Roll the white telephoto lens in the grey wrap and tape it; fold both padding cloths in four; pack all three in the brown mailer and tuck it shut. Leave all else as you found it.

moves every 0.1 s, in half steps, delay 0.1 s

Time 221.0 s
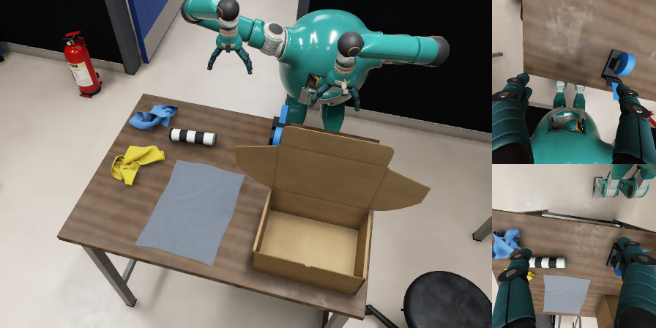C554 R484738535500600499600500493126t500425646i512574647m488574647e448716591 L572733486499600500400499507126t500575645i512426647m488426647e643694503

hold
B500499500
B501496499
B501493498
B502489497
B503485496
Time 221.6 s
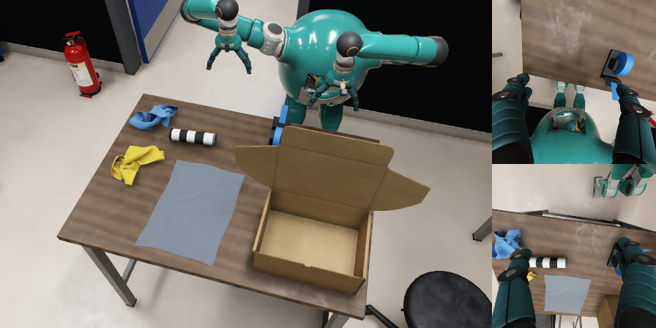C554 R483738535500600499600500493126t500425646i512574647m488574647e446716591 L571733486499600500400499507126t500575645i512426647m488426647e641694502

B503481494
B503479493
B504476493
B505473493
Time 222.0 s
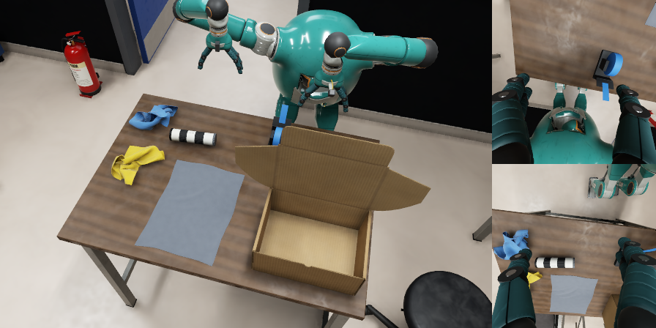C554 R474738536500600499600500491126t500425646i512574647m488574647e439716592 L561733485499600500400499509126t500575645i512426647m488426647e632694501

B505470492
B505468490
B505466490
B506464490
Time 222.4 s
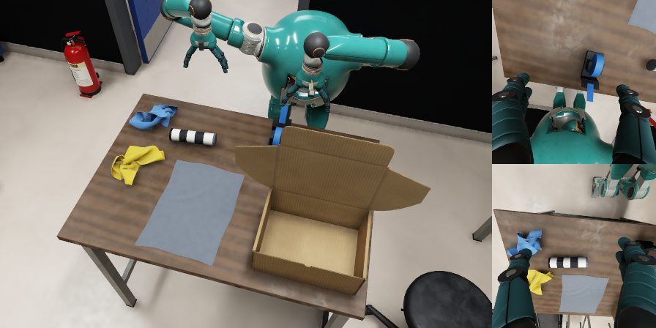C554 R462738537500600499599500489126t500425646i512574647m488574647e426716595 L548733484499600500401499511126t500575645i512426647m488426647e617694498

B506462489
B506462489
B506461489
B507461489
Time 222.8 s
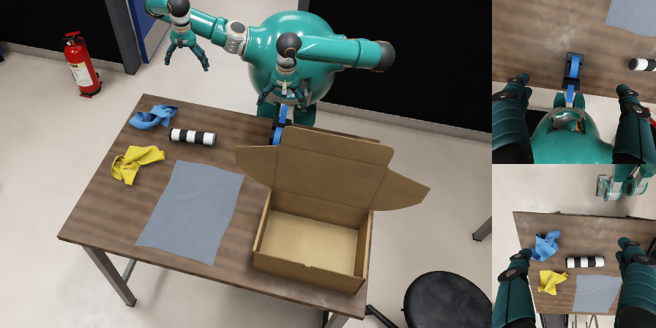C554 R442738541500600499599500486126t500425646i512574647m488574647e410716599 L525733485499600500401499514126t500575645i512426647m488426647e597694496

B507461489
B506462489
B506463489
B506464489
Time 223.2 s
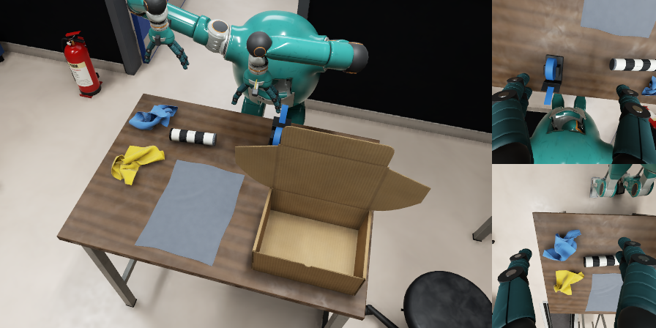C554 R423738544500600499598500482126t500425646i512574647m488574647e393716603 L504733485499600500402499518126t500575645i512426647m488426647e577694494

B505465490
B505466490
B505468491
B505471492
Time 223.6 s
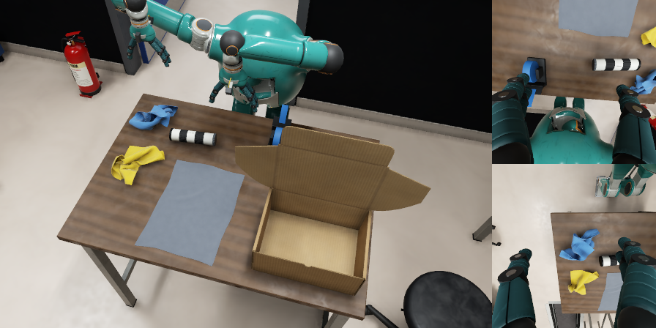C554 R406738548500600499598500479126t500425646i512574647m488574647e378716608 L486733486499600500402499521126t500575645i512426647m488426647e558694493

B505474493
B504477493
B503480494
B503484495
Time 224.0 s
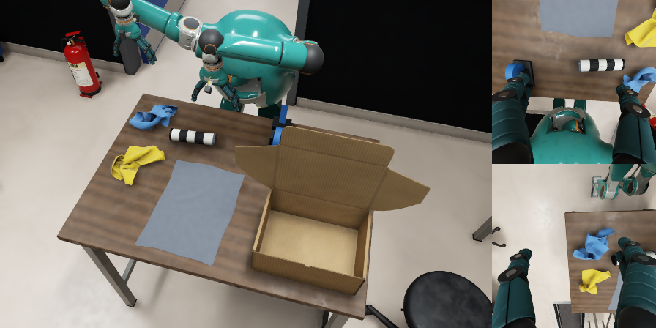C554 R393738551500600499597500477126t500425646i512574647m488574647e366716611 L472733488499600500403499523126t500575645i512426647m488426647e544694493

B502487496
B501490497
B501494498
hold
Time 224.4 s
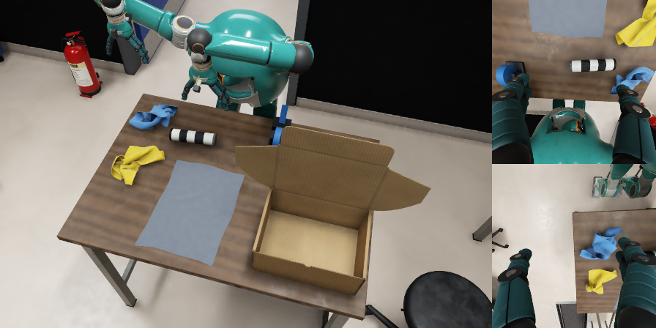C554 R387738553500600499597500476126t500425646i512574647m488574647e360716614 L464733488499600500403499524126t500575645i512426647m488426647e537694493

hold
hold
hold
hold
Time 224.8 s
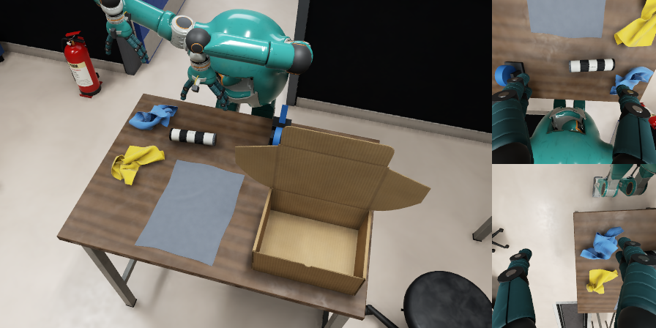C554 R386738553500600499597500476126t500425646i512574647m488574647e360716614 L464733488499600500403499524126t500575645i512426647m488426647e536694493

hold
hold
L504502497500496500500t500499500i500501500m500501500
L508502497500492500500t500498500
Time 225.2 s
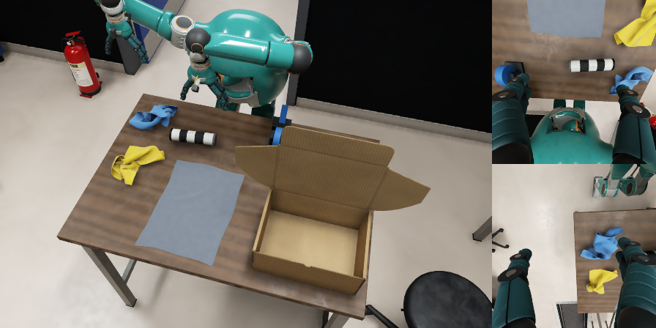C554 R386738553500600499597500476126t500425646i512574647m488574647e360716614 L464733489499600500403499524126t500575645i512426647m488426647e536694493

L512504495500488500500t500493503i500505502m500505502
L515506492500484500500t500497500i500503500m500503500
L521508490500480500500t500494502i500505502m500505502
L523508490500476500500t500484503i500512503m500512503
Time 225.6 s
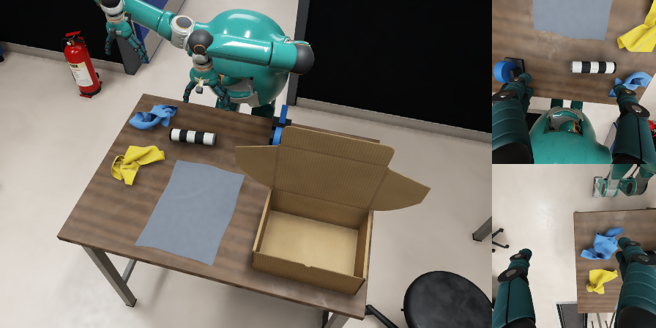C554 R386738553500600499597500476126t500425646i512574647m488574647e360716614 L466734487499600500401499516124t500570647i512429648m488429648e539694492

L527510487500470500500t500498499i500503499m500503499
L531512484500466500500t500497498i500504498m500504498
L533512483500466500500t500505496i500497497m500497497
L535512484501466498500t500497498i500501498m500501498
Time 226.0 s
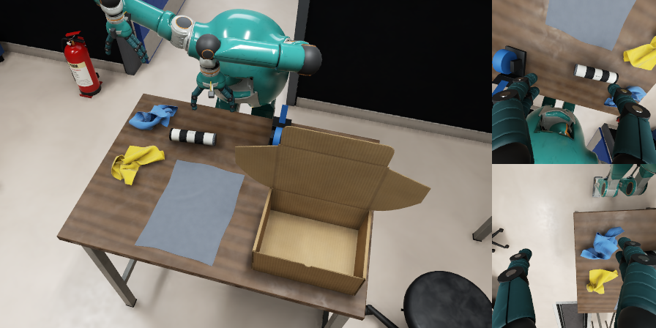C554 R386738553500600499597500476126t500425646i512574647m488574647e360716614 L472736485499600500400499494110t500564647i512437648m488437648e545694492

L532512485501466498500t500498499i500504499m500504499
L532512485500466500500t500496500i500509500m500509500
L533512483500466500500t500497500i500506500m500506500e533496506
L533512483500464500500t500493500i500506500m500506500
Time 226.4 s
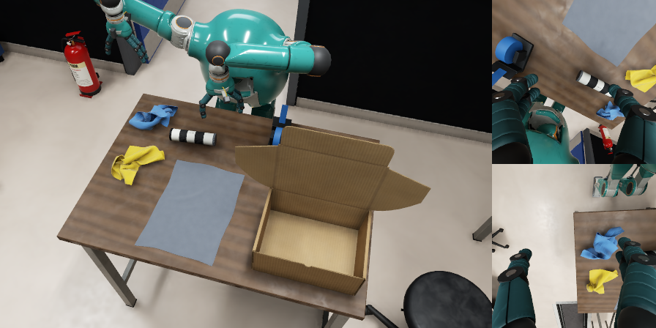C554 R386738553500600499597500476126t500425646i512574647m488574647e360716614 L479739481499600500405499469104t500562645i512440646m488440646e552695491

L532512485498464499500t500491500i500506500m500506500
L532512485498466499500t500491500i500506500m500506500
L533512483500466500500t500492500i500506500m500506500
L533512483501466498500t500493500i500506500m500506500
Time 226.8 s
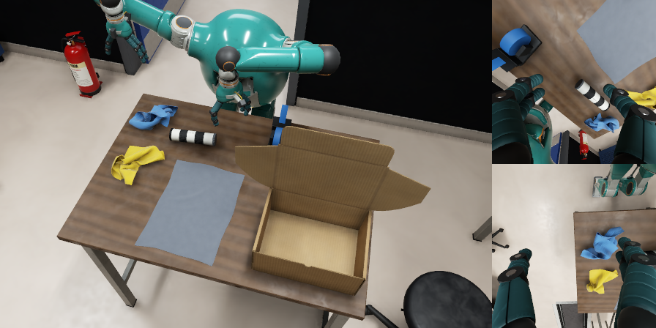C554 R386738553500600499597500476126t500425646i512574647m488574647e360716614 L486741478499600499416499445089t500553645i512447646m488447646e559695493

L532512485501466498500t500494500i500506500m500506500
L532512485500466500500t500494500i500506500m500506500
L532512485500466500500t500494500i500506500m500506500
L532512485500466500500t500494500i500509500m500509500
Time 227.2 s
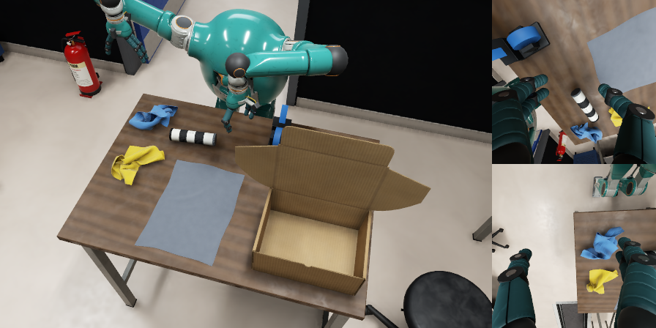C554 R386738553500600499597500476126t500425646i512574647m488574647e360716614 L493744475500600500433500425074t500546645i512454646m488454646e565696493

L532512485500466500500t500494500i500505500m500505500
L532512485500466500500i500505500m500505500e525500508
L531510484501468498500t500495500i500505500m500505500
L527510487501472498500t500495500
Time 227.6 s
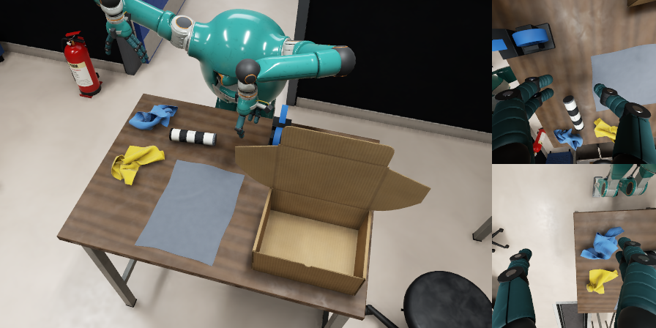C554 R386738553500600499597500476126t500425646i512574647m488574647e360716614 L500747471500600500455500411061t500539645i512461646m488461646e571697495

L522510489498478499500t500495500i500505500m500505500
L517506493498482499500t500495500i500505500m500505500
L512504495500486500500t500496500i500505500m500505500
L509504496500490500500i500502500m500502500
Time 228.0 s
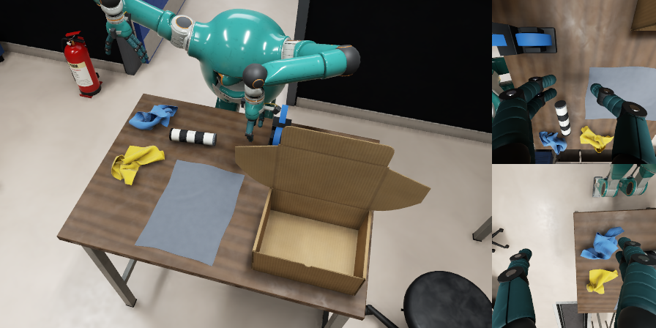C554 R386738553500600499597500476126t500425646i512574647m488574647e360716614 L505748469500600500471500404050t500533645i512466646m488466646e575697496

Lt500488497i500509498m500509498
Lt500496499i500503500m500503500
Lt500502500i500501500m500501500
hold
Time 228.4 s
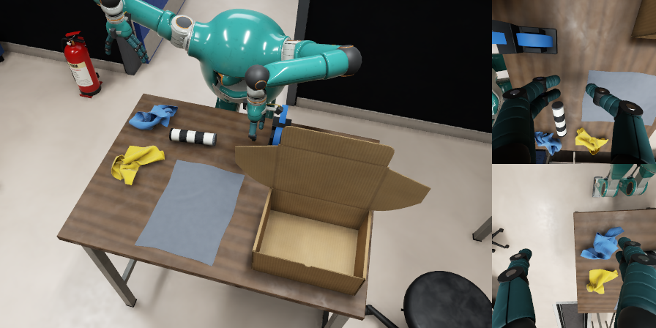C554 R386738553500600499597500476126t500425646i512574647m488574647e360716614 L507749468500600500476500403035t500525644i512473645m488473645e576698496

Li500498501m500498501
hold
hold
R500502500
R497502501498500499500
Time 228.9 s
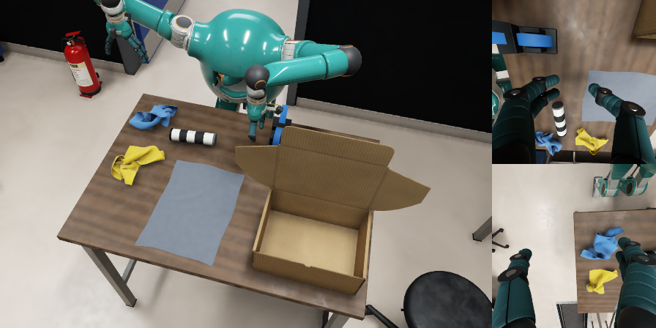C554 R386738553500600499597500476126t500425646i512574647m488574647e360716614 L507749468500600500476500403044t500531645i512470647m488470647e576698496

R497502501499500497500e498508504
R497504501499498497500e496512503
R496506498497498496500e498510499
R496506498e497510501
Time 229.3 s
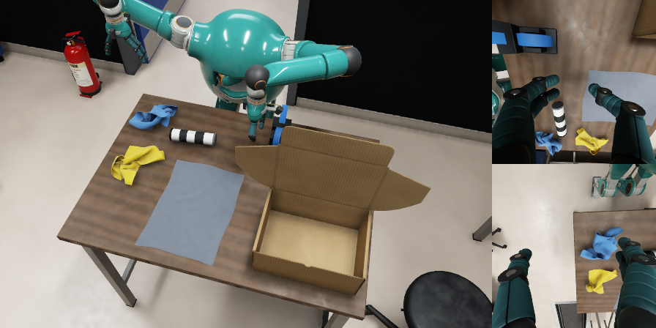C554 R385739553502600498597498477126t500425646i512574647m488574647e360717615 L507749468500600500475500403044t500531645i512470647m488470647e576698496

R496506500497500496500e497512505
R496508500497498496500e499510506
R496508500497498496500e498512508
R496508498496498495500e496516503
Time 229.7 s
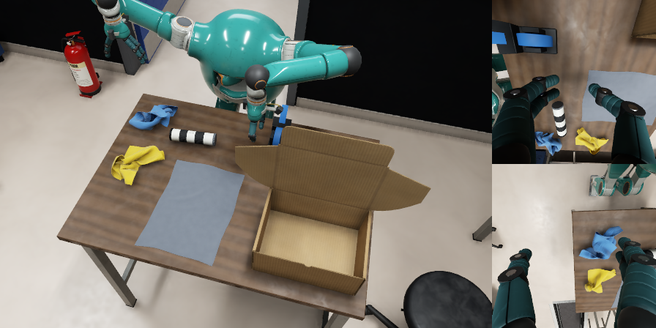C554 R385741553504600496597495477126t500425646i512574647m488574647e359719616 L507749468500600500476500403044t500531645i512470647m488470647e576698496

R495510497496498494500e496518507
R495512497496498494500e496518507
R495514497495496493500e496522507
R496514495495496493500e495522504
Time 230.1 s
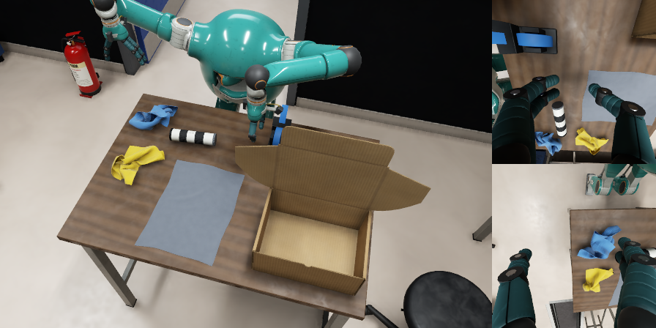C554 R384743552508599494597491479126t500425646i512574647m488574647e359723617 L507749468500600500476500403044t500531645i512470647m488470647e576698496

R495516493496496491500e493528501
R495516493494494490500e494528499
R497518492494494490500e494530499
R498520490494494490500e494530499
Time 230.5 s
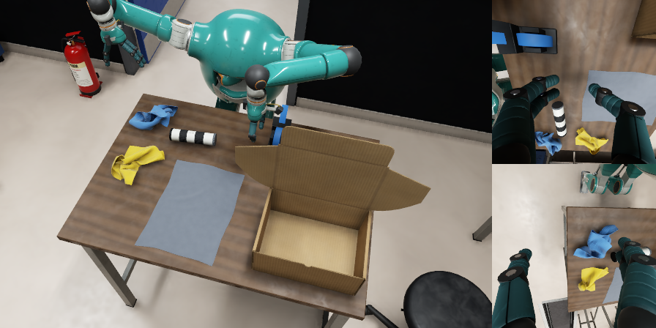C554 R383746551515598490597484483126t500425646i512574647m488574647e357729618 L507749468500600500476500403044t500531645i512470647m488470647e576698496

R499520488494492490500e494530495
R501520485494492490500e493532496
R502522483492492489500e493536492
R503522481493490487500e492538489
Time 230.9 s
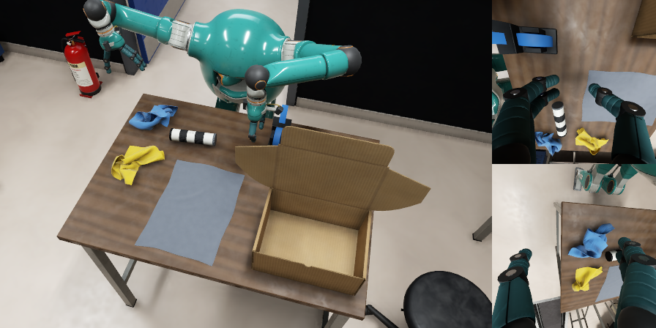C554 R383751548524596487596475490126t500425646i512574647m488574647e356735617 L507749468500600500476500403044t500531645i512470647m488470647e576698496

R507524479493488487500e491540486
R508524475492486489500e491538482
R512524472490486488500e491540478
R516522470491486486500e492540471 Le500502500
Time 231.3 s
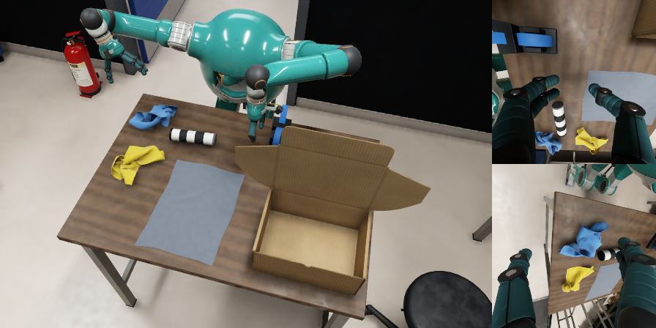C554 R385756543534593484594466501126t500425646i512574647m488574647e354743614 L507749468500600500476500403044t500531645i512470647m488470647e576698496

R519522467493484487500e494538468
R520522465492482489500e493536465
R523518464490482488500e495532461
R528518463490480488500e495534457
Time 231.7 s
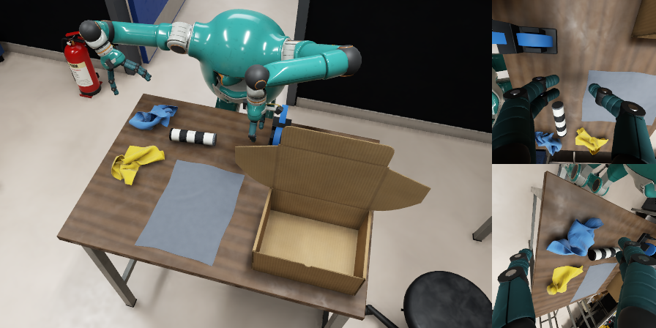C554 R389760536544588484590458514126t500425646i512574647m488574647e353751607 L507749468500600500476500403044t500531645i512470647m488470647e576698496

R532516460492480489500e495530453
R536514460491478491500e497526449
R541512460491478491500e499522445
R543510459490476493500e501520442
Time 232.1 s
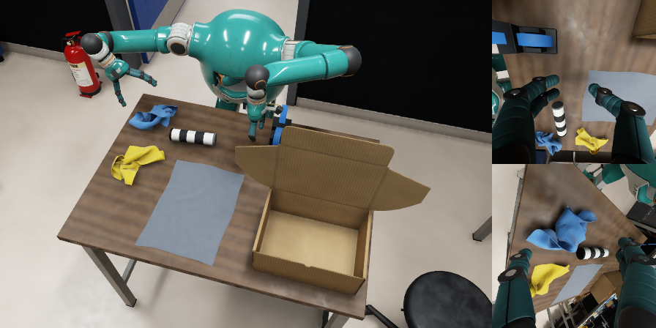C554 R397763527553584486582453531126t500425646i512574647m488574647e352758596 L507749468500600500476500403044t500531645i512470647m488470647e576698496

R545508460492476494500e502514440
R548504459491474495500e503510437
R551504461491474495500e504506439
R552502464492474498500e506500436
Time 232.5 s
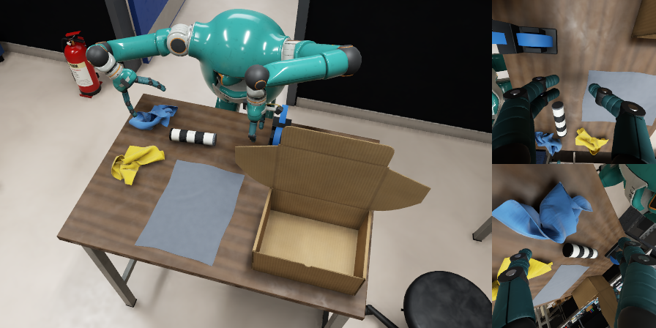C554 R407765519559580492573452549126t500425646i512574647m488574647e352761583 L507749468500600500476500403044t500531645i512470647m488470647e576698496

R553500467493474501500e507496438
R554498469491474500500e511490436
R555496472493474501500e511484438
R556498475494474504500e513480439
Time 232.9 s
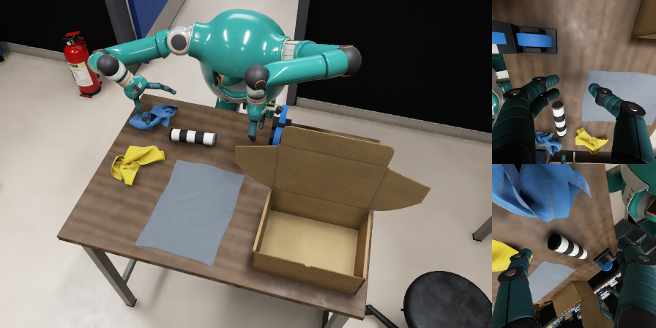C554 R419765512560580499561455565126t500425646i512574647m488574647e354759569 L507749468500600500476500403044t500531645i512470647m488470647e576698496

R555494476491474504500e517472441
R553496480492476507500e517470446
R549496483492478507500e517466450
R546498485493478510500e518460451
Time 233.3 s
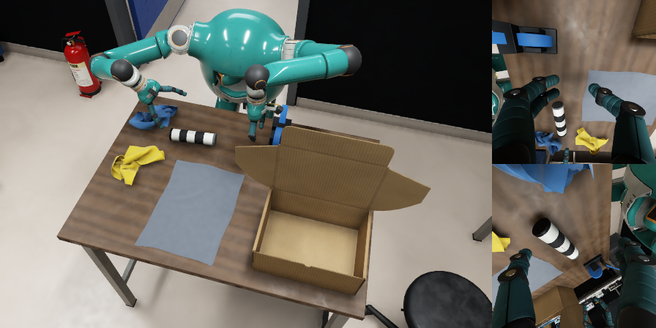C554 R430764508555583506550461578126t500425646i512574647m488574647e357754556 L507749468500600500476500403044t500531645i512470647m488470647e576697496

R543496486493478510500e518458455
R539496489493478510500e522456457
R536498491492480512500e521456464
R531498491493482514500e522452466
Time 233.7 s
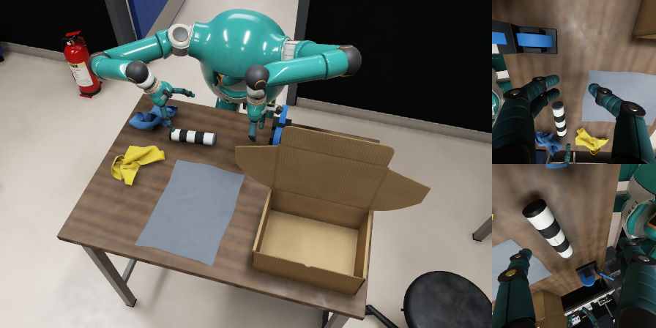C554 R439764505547588510539469587126t500425646i512574647m488574647e362745546 L507749468500600500476500403044t500531645i512470647m488470647e576698496

R529498492493482514500e522450471
R526498493494484512500e522448475
R521498495494486512500e522450480 Le498502499
R516498495493486514500e523452482
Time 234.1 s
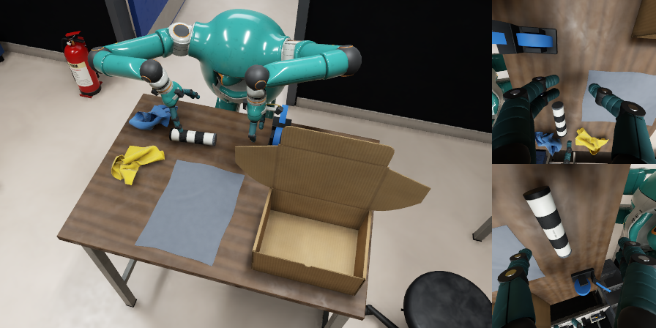C554 R445764503536592511530477593126t500425646i512574647m488574647e367734540 L507749468500600500476500403044t500531645i512470647m488470647e576698496

R513498493493488514500e523448487 L500498500
R510498494494488515500e522452489
R507496495494490515500e523454490
R505498494494492515500e522456493
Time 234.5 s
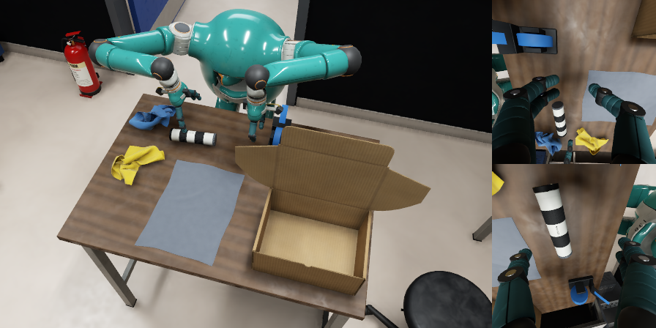C554 R447763502525596510523484596126t500425646i512574647m488574647e371724536 L507749468500600500476500403044t500531645i512470647m488470647e576698496

R502496492494492512500e520458497
R498496495494494512500e514462503
R498496495494494512500e516460504
R496496494495496511500e516464504
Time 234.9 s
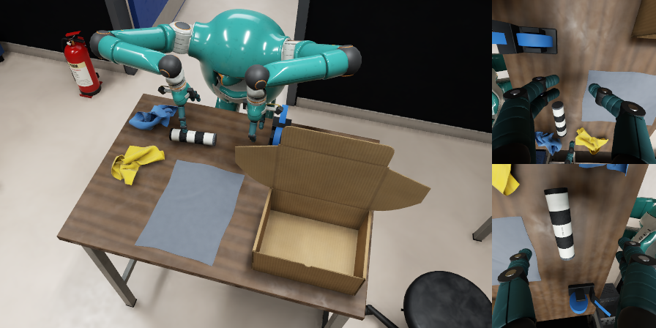C554 R447762501515599506519491598126t500425646i512574647m488574647e376715536 L507749468500600500476500403044t500531645i512470647m488470647e576698496

R496494494495496509500e513468505
R496496495497496510500e513470505
R493496496497498510500
R493494496495498509500e511478505
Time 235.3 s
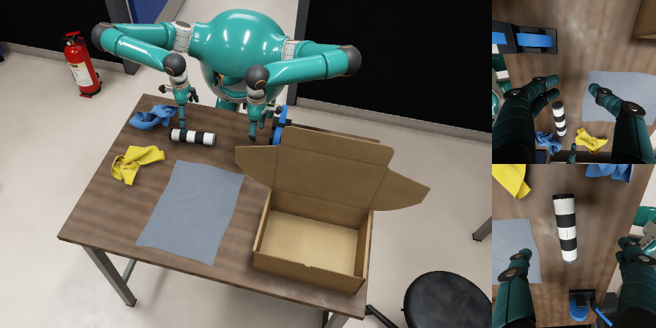C554 R446762499507600504517495598126t500425646i512574647m488574647e379707536 L507749468500600500476500403044t500531645i512470647m488470647e576698496

R496494495496498507500e510476507
R496496498497498505500e508480506
R495498497497498505500e507486504
R495498497e505490503
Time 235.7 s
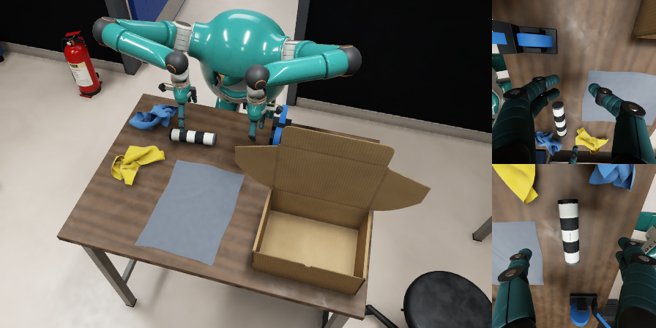C554 R445760499502600501516499599126t500425646i512574647m488574647e381703538 L507749468500600500476500403044t500531645i512470647m488470647e576698496

R496498498498500504500e505490503
R498498499
hold
hold
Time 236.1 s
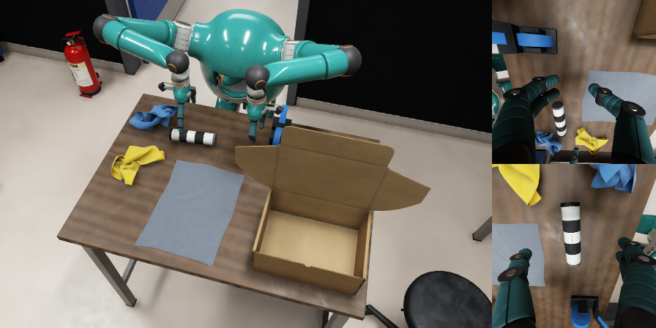C554 R445760498500600500515500599126t500425646i512574647m488574647e382701538 L507749468500600500476500403044t500531645i512470647m488470647e576698496

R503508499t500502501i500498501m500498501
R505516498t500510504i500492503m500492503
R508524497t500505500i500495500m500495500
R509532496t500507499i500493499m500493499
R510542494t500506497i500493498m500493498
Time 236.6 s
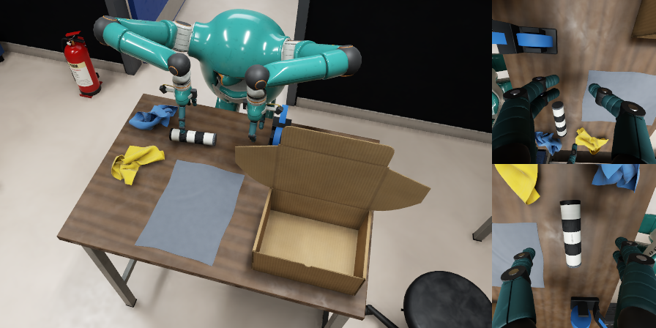C554 R446763498500600500515500599120t500431648i512568649m488568649e382702537 L507749468500600500476500403044t500531645i512470647m488470647e576698496

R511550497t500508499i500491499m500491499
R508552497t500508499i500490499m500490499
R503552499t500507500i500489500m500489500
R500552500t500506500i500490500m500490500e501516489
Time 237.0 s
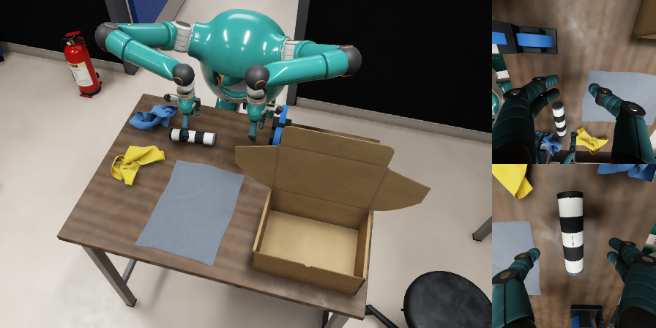C554 R448773497500600500515500599102t500440646i512558647m488558647e383706533 L507749468500600500476500403044t500531645i512470647m488470647e576698496

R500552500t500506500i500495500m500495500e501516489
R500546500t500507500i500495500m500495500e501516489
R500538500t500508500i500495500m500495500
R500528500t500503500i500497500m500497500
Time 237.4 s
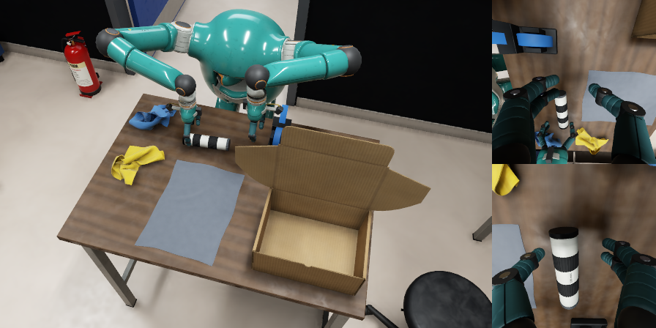C554 R448784497500600500515500599086t500447646i512550647m488550647e384710531 L507749468500600500476500403044t500531645i512470647m488470647e576698496

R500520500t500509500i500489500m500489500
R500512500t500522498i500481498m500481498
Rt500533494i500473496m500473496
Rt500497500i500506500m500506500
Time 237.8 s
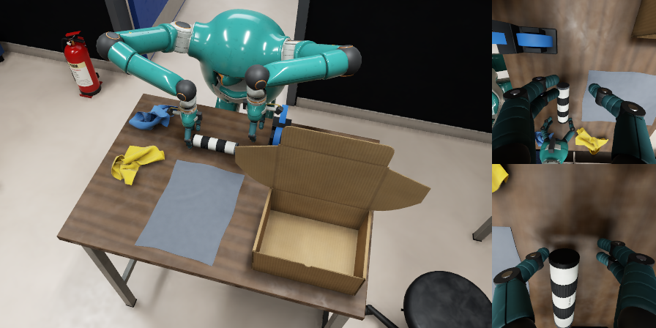C554 R448789497500600500515500599073t500453646i512543647m488543647e384712529 L507749468500600500476500403044t500531645i512470647m488470647e576698496

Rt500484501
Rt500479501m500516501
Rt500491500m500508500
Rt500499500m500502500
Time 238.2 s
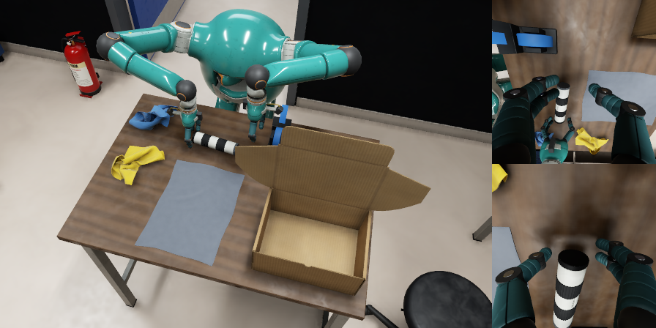C554 R448789497500600500515500599072t500454646i512542647m488543647e384712529 L507749468500600500476500403044t500531645i512470647m488470647e576698496

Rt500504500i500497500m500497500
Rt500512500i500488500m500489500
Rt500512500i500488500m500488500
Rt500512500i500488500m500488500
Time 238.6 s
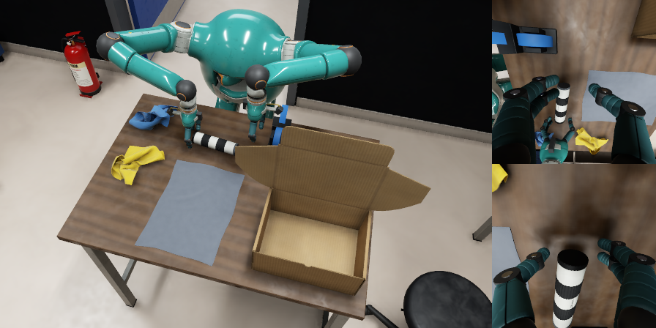C554 R448789497500600500515500599070t500455645i512541647m488543647e384712529 L507749468500600500476500403044t500531645i512470647m488470647e576698496

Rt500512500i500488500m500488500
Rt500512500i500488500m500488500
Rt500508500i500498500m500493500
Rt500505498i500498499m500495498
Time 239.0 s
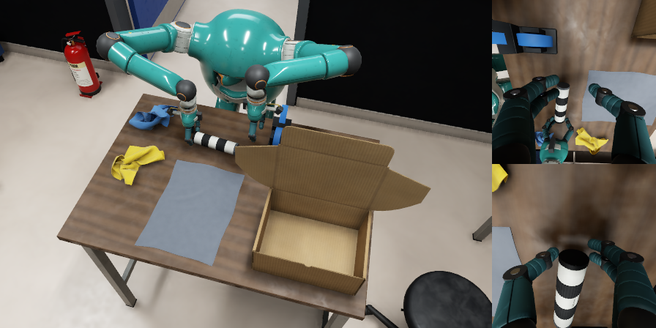C554 R448789497500600500515500599045t500468646i512529647m488531647e384712529 L507749468500600500476500403044t500531645i512470647m488470647e576698496

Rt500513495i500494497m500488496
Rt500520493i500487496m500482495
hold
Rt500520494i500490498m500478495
